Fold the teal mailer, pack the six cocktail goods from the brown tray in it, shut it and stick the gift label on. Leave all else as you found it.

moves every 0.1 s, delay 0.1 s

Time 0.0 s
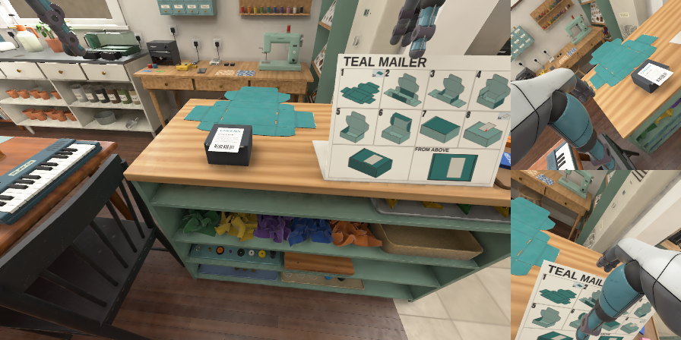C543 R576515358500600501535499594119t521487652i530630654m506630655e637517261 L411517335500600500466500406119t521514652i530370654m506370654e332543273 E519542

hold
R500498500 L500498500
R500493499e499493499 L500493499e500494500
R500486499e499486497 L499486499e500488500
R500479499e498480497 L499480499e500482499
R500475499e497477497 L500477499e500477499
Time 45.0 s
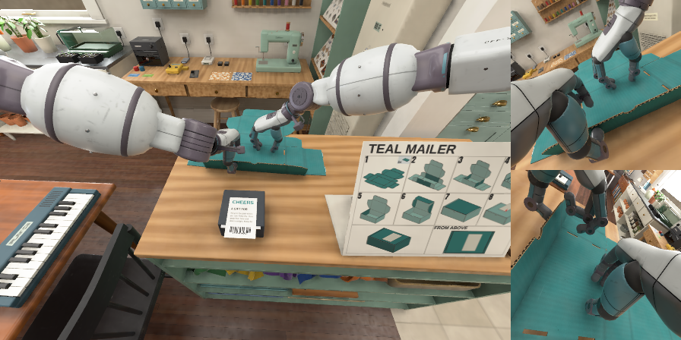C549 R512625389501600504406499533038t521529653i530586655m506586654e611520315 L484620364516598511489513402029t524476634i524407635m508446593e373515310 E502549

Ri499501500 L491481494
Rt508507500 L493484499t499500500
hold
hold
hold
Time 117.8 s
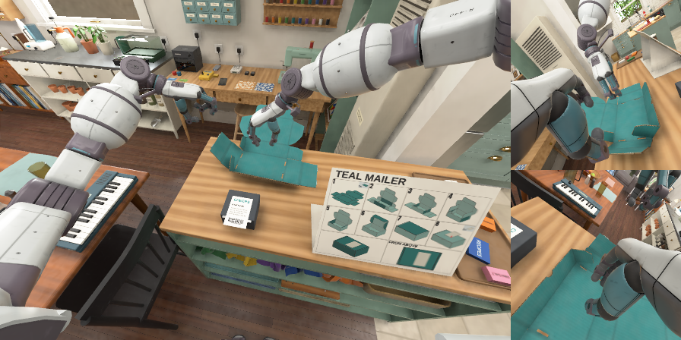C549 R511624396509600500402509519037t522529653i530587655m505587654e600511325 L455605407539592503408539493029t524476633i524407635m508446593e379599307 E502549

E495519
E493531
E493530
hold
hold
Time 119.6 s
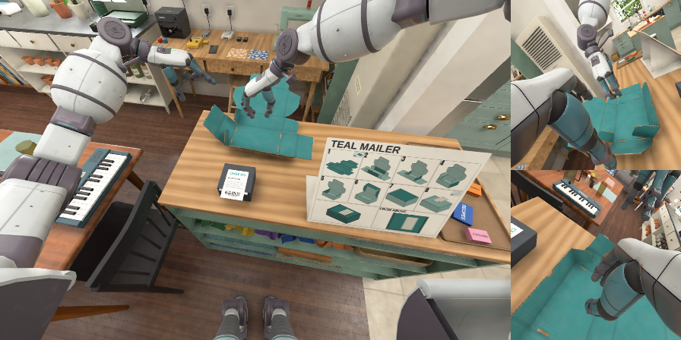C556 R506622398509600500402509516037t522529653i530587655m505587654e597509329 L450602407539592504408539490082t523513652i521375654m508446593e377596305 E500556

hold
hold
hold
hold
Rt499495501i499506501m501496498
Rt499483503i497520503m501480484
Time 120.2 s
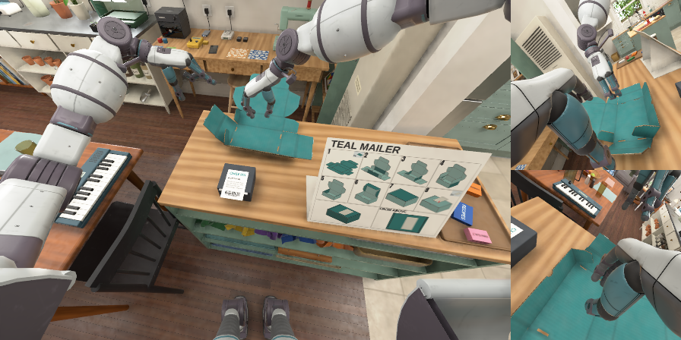C556 R506622398509600500402509516037t522529653i530587655m505587654e597509329 L450602407539592504408539490083t521514652i521375654m508446593e377596305 E500556

Rt499470501i494530501m502472464
Rt501467499i493535497m502476452
Rt501473496m502487460
hold
Ri499504499m500497491
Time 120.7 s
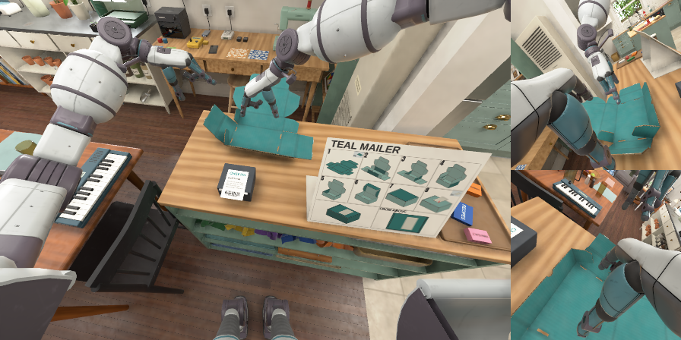C556 R506622398509600500402509516081t522490653i522627653m508555601e597509329 L450602407539592504408539490083t521514652i521375654m508446593e377596305 E500556

Rm500500494
hold
hold
hold
R519502498500499503500t500507502i500499501e529518492 L517505499500503504500t500493502i500502501
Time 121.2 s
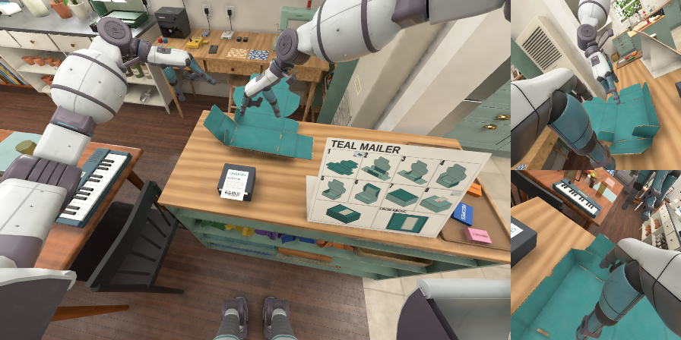C556 R506622398509600500402509516085t522486652i522630653m508554593e597509329 L450602407539592504408539490083t521514652i521375654m508446593e377596305 E500556

R539503496500498505500t500511502i500495502e556538483 L533510498500505509500t500490501i500505500
R552505496500498507500t500513501i500492502e565548476 L545512497500506512500t500487501i500508500
R554504496500498507500t500512500i500490501e555540474 L546509498500507512500t500488500i500510499
R550504496500498507500t500510499i500490500e545529474 L543510497500507511500t500489500i500510500
R545504496500498506500t500510500i500490500e538523474 L538511497500506511500t500489500i500510500
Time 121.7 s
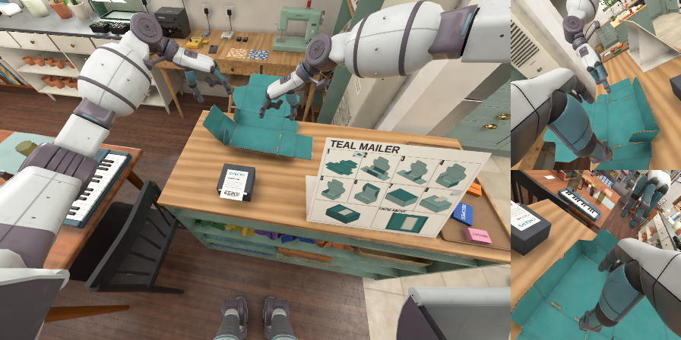C556 R526623396500600501401499513065t522502653i522619655m508554593e619525320 L467607405523597501403523500062t522499653i521387654m508446593e383594311 E500556

R544505495500498506500t500509499i500490500e534522475 L536513496500506510500t500489500i500510500
R545503497500498506500t500510493i499490500e531519475 L538511497501507510500t500489500i500511500
R545506496500498506500t502512485i500489494e526519477 L538513497500507511500t500489500i500511500
R540509496499498506500t502511482i501489489e521518480 L535514498500506510500t500489500i500511500
R529508498500499504500t501505489i502490484e513512486 L525514499500504506500t500490500i501511500
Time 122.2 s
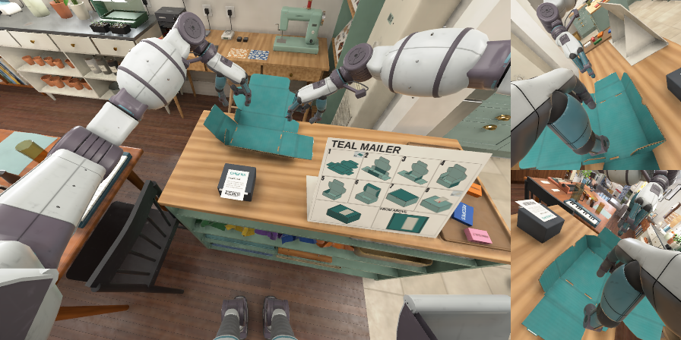C556 R549626393488599502401488509038t523520643i522601652m508554593e637536306 L487614403504600500401504512037t522482653i521403655m508446593e398591321 E500556

R518511497t500502494i502494487 L515520498t500491500i501511500
R509512498i502497492 L506521499500500500500t500491500i501511500
R506513498500499499500 L503521499t500491500i501505500
R506515498 L503521499t500492500i501505500
R507514498500499500500t501500500 L505521500t500495499i501508499m500500499
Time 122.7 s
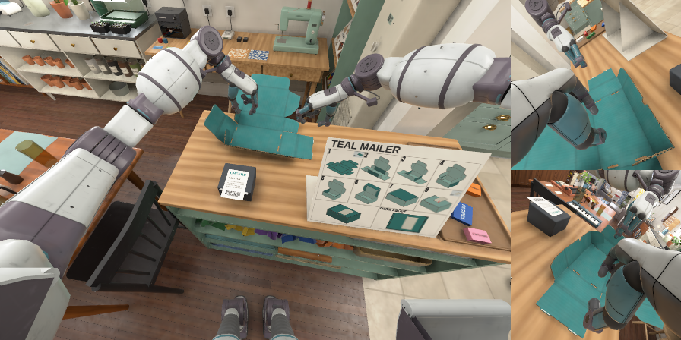C556 R558632392486599501401486508030t524523634i525593636m508554593e642542302 L493625402500600499401500514017t521468653i523417655m508446593e405594323 E500556

R507513498 L505522500t500501500i500501500m500500501
R505514497499499500500e500504501 L504522499t500499500i499500500
R504513498e499504501 L503521499t501492498i501507498m500500499
R505513498500499500500e500506500 L503521499t500500501i500499500m500500499
R506512498 L504520500t500498500i500502500
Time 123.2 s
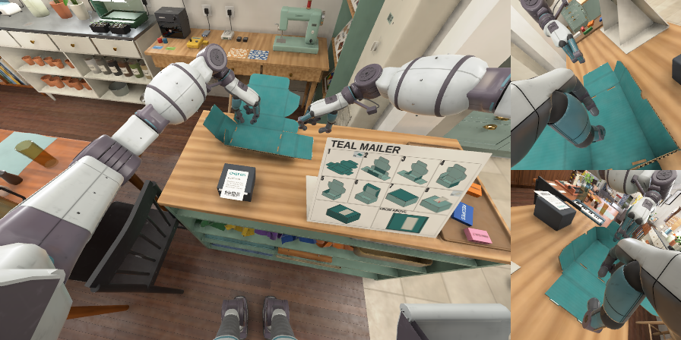C556 R560639390486599500401486506030t525524634i525593636m508554593e642545302 L495636402500600499401500514007t522462652i524424654m508446592e406599321 E500556

R506516497 L504524498t499503501i499495501m500500501
R504519498 L503527499
R501521500 L501529501
R499524500e494510505 L499533500
R499522501 L499531500
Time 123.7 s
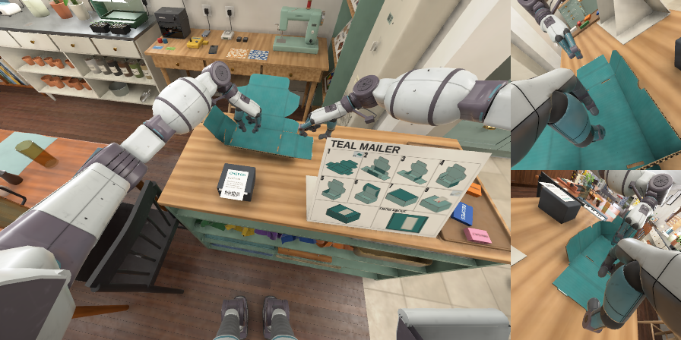C556 R562649390486599500401486506030t525524634i525593636m508554593e641550302 L496650401500600499401500514011t521464653i523420654m508446593e408604319 E500556

R500512501 L500518500
L500507500
hold
R500500499
hold
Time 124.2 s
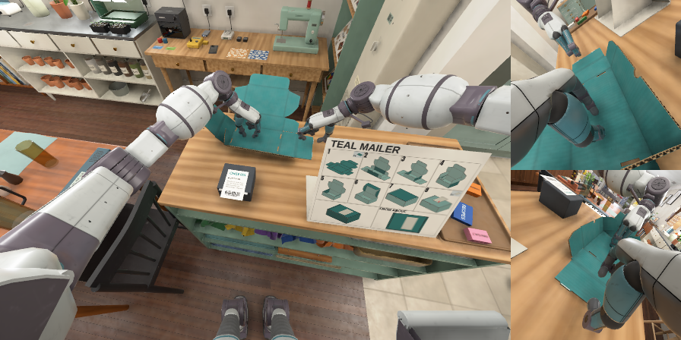C556 R562653390486599501401486506030t525524634i525593636m508554593e640553303 L496656402500600500401500514011t521464653i523420654m508446593e410606317 E500556

hold
L500499500
R500499501 L500498498
L500498498
hold
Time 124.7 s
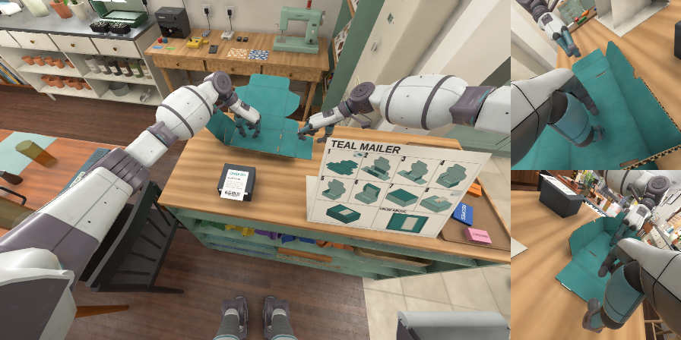C556 R562653390486599501401486506030t525524634i525593636m508554593e640553303 L496656401500600500401500514011t521464653i523420654m508446593e409607317 E500556

hold
hold
L500502500
L500504500
L500506500
L500507500
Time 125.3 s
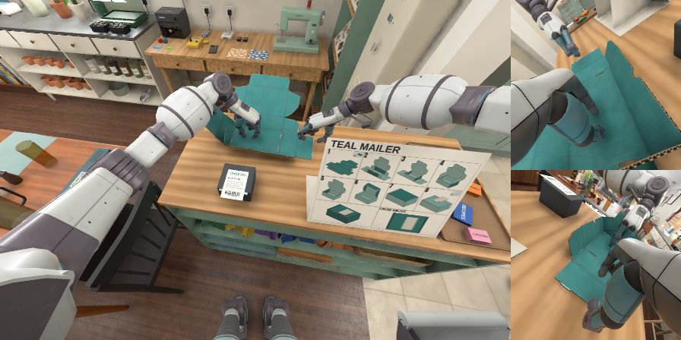C556 R562653390486599501401486506030t525524634i525593636m508554593e640553303 L496657401500600500401500514011t521464653i523420654m508446593e409607317 E500556

L500509500
L500512500i500499501
L500515500
L500518500
L499520500
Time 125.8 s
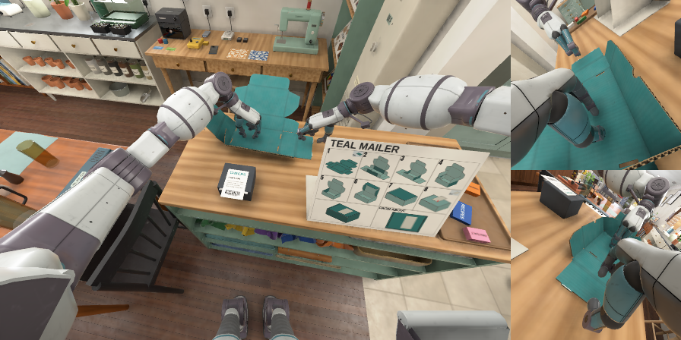C556 R562653391486599501401486506030t525524634i525593636m508554593e640553304 L497657402501600500401500514012t522466653i523421655m508446593e410607318 E500556

L499522500i499497501
hold
Li499496501
L498522500i499495501
Lt499497500
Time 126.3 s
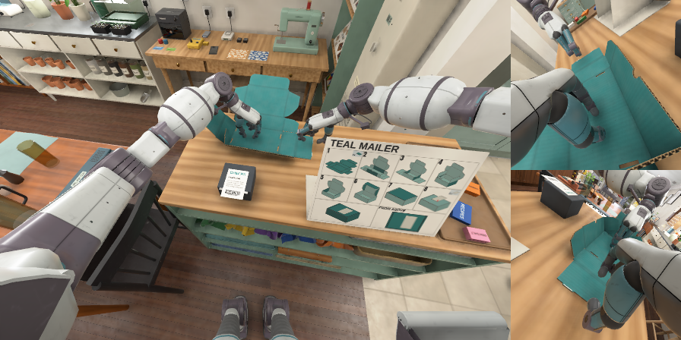C556 R562654390486599500401486506030t525524634i525593636m508554593e640554305 L497657403500600500401500514012t522466653i523422654m508446593e411607319 E500556

R500498504 Li499494501
Re499493502 L498523500
Re497485506
Re494479509 Li499494502
Re493478510 L499522500t500497500i500499501m500500499
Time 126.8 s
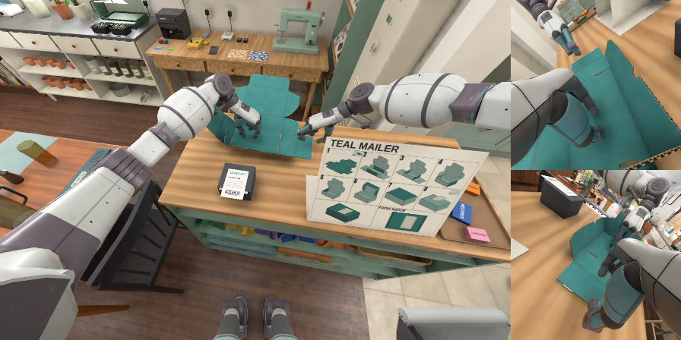C556 R562653391486599501401486506030t525524634i525593636m508554593e639551306 L497657403500600500401500514012t521465653i523420654m508446593e410607319 E500556

Re492478510 Lt501493499i501504499m500500497
Re491479510 Lt501490498i501507498m500501496
Re490479510 Lt501492499i501505499m500500496
Re491481509 L499522500500500500500i501506499m500500496
Lt501491498i501505499m500500496
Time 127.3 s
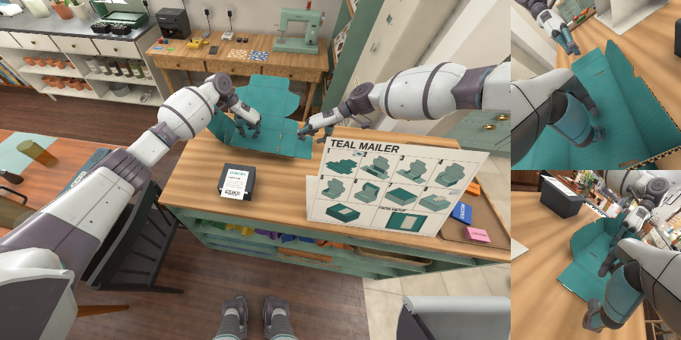C556 R562653390485599501401485506030t525524634i525593636m508554593e635540311 L497657402499600500401499514010t522465653i524422654m509446589e410607319 E500556

Lt500492498m500500496
Lt500493499i500503500m500500496
Lt500494499i500502500m500500496
Lt500492499i500503500m500500497
R500503504 L498523500t500493499i500502500m500499497
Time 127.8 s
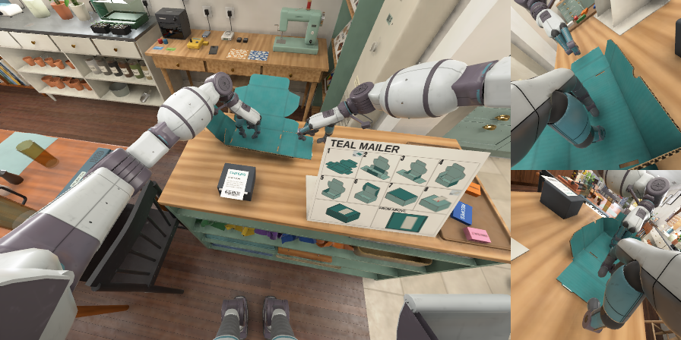C556 R562653390486599501401486506030t525524634i525593636m508554593e633538312 L497657402499600501401499514011t522466653i524423654m509446582e410607318 E500556

R499509505500499499500e499509500 Lt500495499i500501500m500499499
R499516505e500518500 Lt500496499i500499500m500500502
R499520505e500522499 Lm500500504
R500519505e501520499 L499524500t500497500i500498501m500501505
R500510505e501511499 L499524500t500494499i500502500
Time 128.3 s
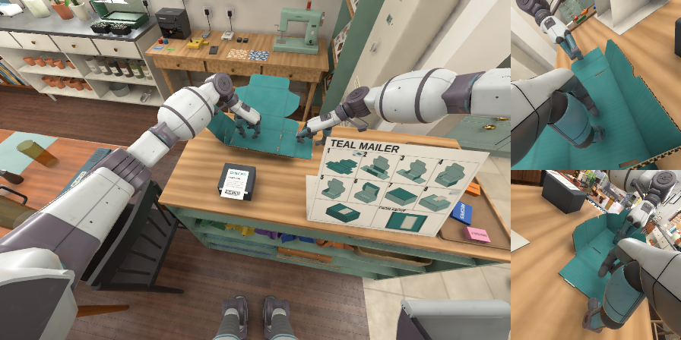C556 R562659391486599501401486505030t525524634i525593636m508554593e633544312 L497658403500600501401500514011t522465653i524422654m509445584e410607318 E500556

Lt500489498i500507499m500500501
Lt500485497i501510498m500499497
Lm500500496
Lt501487497i501507498m500500496
Lt500495499i500503499m500500497
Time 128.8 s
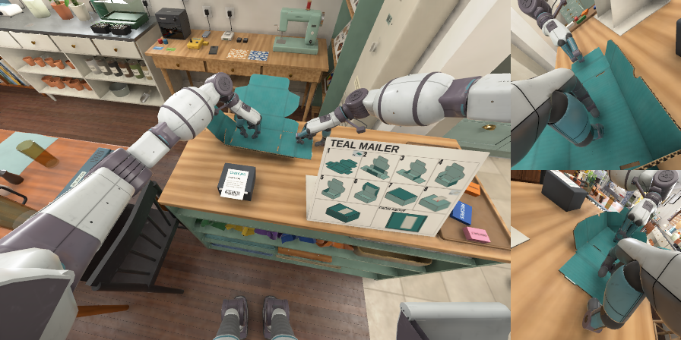C556 R562660392486599501401486505030t525524634i525593636m508554593e633547312 L497658402501600501401500514002t522458652i524426653m509446583e410607318 E500556

R500502504 L495524500t500501501i500499501m500499497
R499503506 Lt500504501i499497501m500499499
L496525500i499496501m500500502
Lt500506501m500501504
R500503503 Lt500506502i499495502m500501505
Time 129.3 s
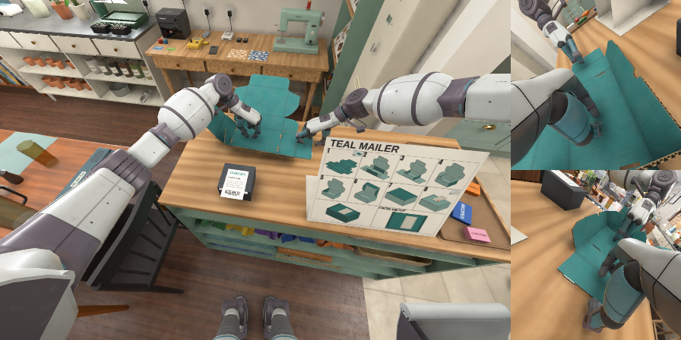C556 R562660392486599501401486505030t525524634i525593636m508554593e633547312 L497658402501600501401501514001t522457651i524426653m509445581e411608318 E500556

Lt500505502i499497502m500500505
Lt500502501i500499501m500500502
Lt500502501m500499499
R500504503 Lt500504501i499497501m500500497
Lt500505502i499496502m500500499
R500504503 Lm500500501
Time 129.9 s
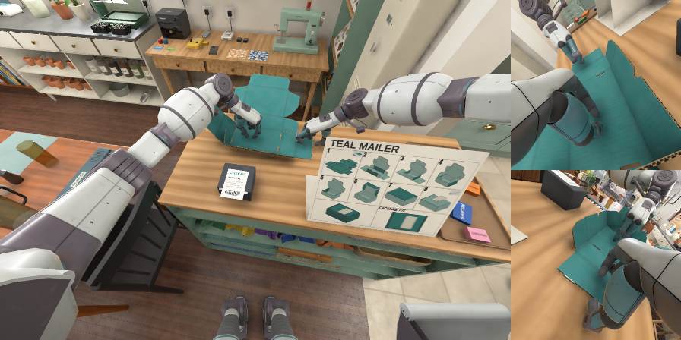C556 R562661392486599501401486505030t525524634i525593636m508554593e633547312 L498658402501600501401501514001t522457651i524426653m509445584e411608318 E500556

R499504503
R499505503 Lm500500502
Lt500506502i499495502
Rt499500500 Lm500500502
Li499494502m500500503
Lt500507502
Lm500500502
